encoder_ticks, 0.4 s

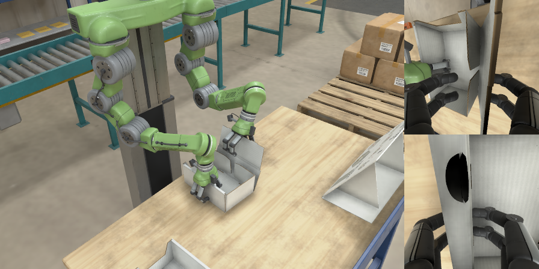R joints -21 -28 57 74 134 128 65, 397 -75 825, 0 1 -100, 0 100 1, 4, tips 18 -13 130, 18 7 130, -18 7 130, -18 -13 130. L joints -1 -31 58 92 137 159 34, 387 93 937, 0 -40 -92, 0 92 -40, 45, tips 19 30 131, 18 -30 131, -18 -30 131, -18 31 131. Torso joints 739. Base. Camera 1193 -727 1839, -64 52 -57, 66 75 -5
1811,1728,2697,2885,3578,3506,2791,4,18,-13,130,18,7,130,-18,7,130,-18,-13,130,2038,1696,2713,3096,3603,3856,2430,45,19,30,131,18,-30,131,-18,-30,131,-18,31,131,739,0,0,2048

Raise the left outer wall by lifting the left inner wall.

1810,1729,2693,2884,3580,3502,2794,0,19,2,120,19,-14,116,-17,-15,112,-17,12,111,1962,1760,2624,3161,3669,3829,2558,44,18,30,130,18,-30,131,-18,-30,131,-18,30,131,738,0,0,2048
